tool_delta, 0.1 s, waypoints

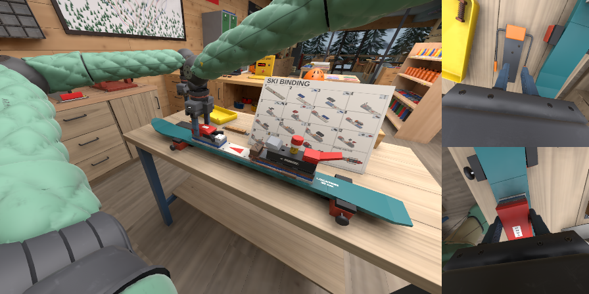R -74 265 525, 0 100 0, 54 0 84, 55. L -150 246 727, 0 100 0, -54 0 -84, 25. Base. Camera 1222, 0 55 83, 100 0 0

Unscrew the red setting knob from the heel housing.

R500501500500500500517 L499500501499500500500 B500500500
